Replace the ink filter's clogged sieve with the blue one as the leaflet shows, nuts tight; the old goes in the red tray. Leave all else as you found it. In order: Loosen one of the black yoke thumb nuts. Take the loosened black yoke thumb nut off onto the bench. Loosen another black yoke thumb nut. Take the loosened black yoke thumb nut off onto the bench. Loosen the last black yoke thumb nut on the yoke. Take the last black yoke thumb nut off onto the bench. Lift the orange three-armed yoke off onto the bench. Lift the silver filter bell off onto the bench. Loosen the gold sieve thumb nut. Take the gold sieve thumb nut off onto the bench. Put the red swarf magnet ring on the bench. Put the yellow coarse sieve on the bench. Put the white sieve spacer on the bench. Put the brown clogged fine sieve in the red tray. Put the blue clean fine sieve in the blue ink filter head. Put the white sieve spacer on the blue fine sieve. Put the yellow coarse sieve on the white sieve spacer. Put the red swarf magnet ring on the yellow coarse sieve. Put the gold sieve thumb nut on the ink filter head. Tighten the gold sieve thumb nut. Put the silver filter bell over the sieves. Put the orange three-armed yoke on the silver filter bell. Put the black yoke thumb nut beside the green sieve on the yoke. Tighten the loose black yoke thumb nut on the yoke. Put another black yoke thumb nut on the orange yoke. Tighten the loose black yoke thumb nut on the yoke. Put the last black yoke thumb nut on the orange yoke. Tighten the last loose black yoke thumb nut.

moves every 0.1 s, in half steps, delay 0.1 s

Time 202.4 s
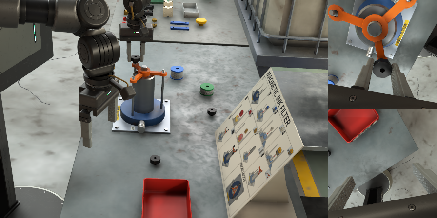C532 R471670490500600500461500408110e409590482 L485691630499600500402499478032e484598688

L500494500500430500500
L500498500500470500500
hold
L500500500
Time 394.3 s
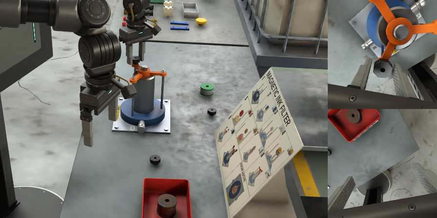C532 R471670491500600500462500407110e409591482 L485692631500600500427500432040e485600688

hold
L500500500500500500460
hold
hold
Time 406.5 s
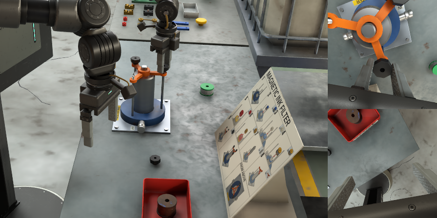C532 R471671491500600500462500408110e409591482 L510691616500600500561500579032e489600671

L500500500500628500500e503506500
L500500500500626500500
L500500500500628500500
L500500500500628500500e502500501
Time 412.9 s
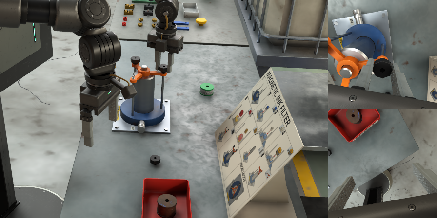C532 R471670491500600500462500407110e409591482 L510691616500600500587500452032e489600670

L500500500500636500500
L500500500500628500500
L500500500500586500500
L500500500500540500500
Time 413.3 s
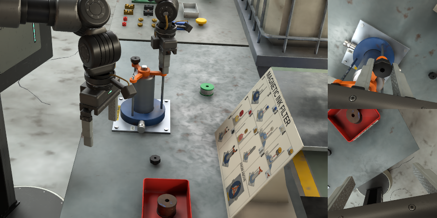C532 R471670491500600500462500407110e409591483 L510691616500600500520500402032e488599670

hold
hold
hold
L500498500500498500510
L500498500500498500508
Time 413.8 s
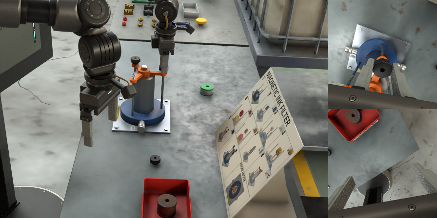C532 R471670491500600500462500407110e409591483 L510691616500600500512500401032e488599670

hold
hold
L499500502500474500500
L500500500500426500500
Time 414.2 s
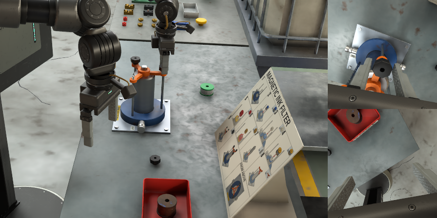C532 R471670491500600500462500407110e409591483 L510691616500600500513500401040e488598670

L500502500500386500500
L502500501500366500500
L500500503500364500500
L500500500500364500500e508514507
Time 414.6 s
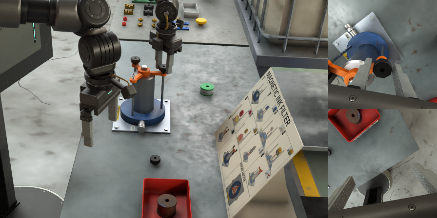C532 R471671491500600500462500407110e409591483 L510691616500600500576500435040e489601671

L498500499500364500500
L500500500500364500500
L500500500500364500500
L499500502500364500500e498498499
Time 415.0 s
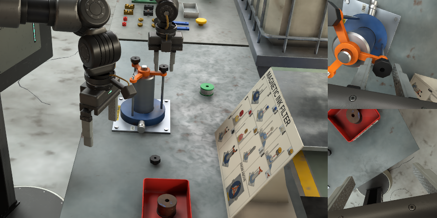C532 R471671491500600500462500407110e409591482 L510691616500600500598500519040e491604672

L500500500500364500500
L500498500501364498500e498496499
L498500499500364500500e501500498
L500500500500364500500e497492497
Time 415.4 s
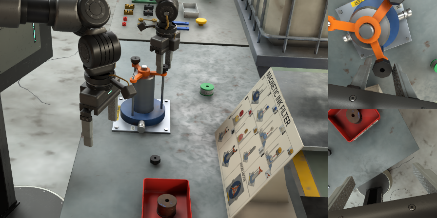C532 R471670491500600500462500408110e409591483 L510691616500600500546500589040e491605672

L500500500500364500500
L499500502500366500500e502506501
L499500502500364500500e498496499
L500500500500364500500
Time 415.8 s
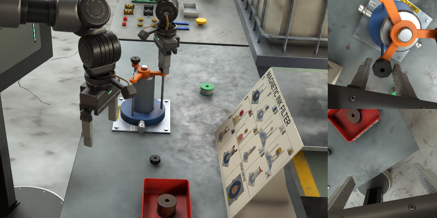C532 R471671491500600500462500407110e409591482 L510691616500600500460500591040e491605672

L500498500500364500500e501502498
L500500500500366500500e498498499
L500500500500366500500e496492499
L498500499500364500500
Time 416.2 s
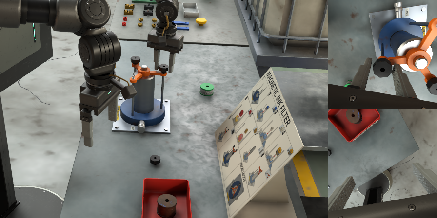C532 R471671491500600500462500407110e409591482 L510691616500600500403500525040e491605672

L497500500500390500460
L500500500500438500500
L502500501
hold
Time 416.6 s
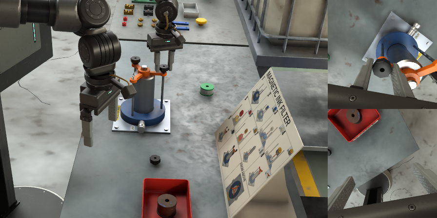C532 R471671491500600500462500407110e409591482 L510691616500600500406500465033e492606673

hold
hold
L500500500500528500500e496490499
L500500500500574500500
L500500500500616500500
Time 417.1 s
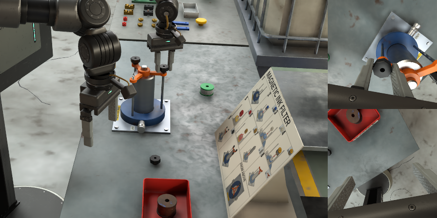C532 R471670491500600500462500407110e409591482 L510691616500600500405500470033e492606672

L500500500500632500500e493484496
L500500500500636500500
L500500500500636500500
L500500500500636500500e491482492
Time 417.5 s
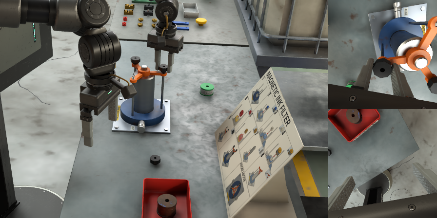C532 R471670491500600500462500407110e409591482 L510691616500600500412500548033e490603672

L500500500500636500500
L500500500500634500500e497496497
L499500502500634500500
L499500502500636500500
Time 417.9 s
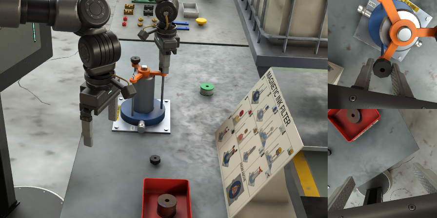C532 R471671491500600500462500407110e409591482 L510692616500600500483500599033e489600671

L499500502500636500500e503504500
L499500502500636500500
L499500502500636500500
L499500502500636500500e500500500
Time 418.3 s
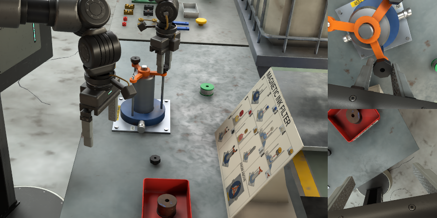C532 R471671491500600500462500408110e409591482 L510692616500600500566500575033e489601671

L499500502501638498500
L499500502500636500500
L499500502500636500500e500500500
L499500502500636500500e503506503
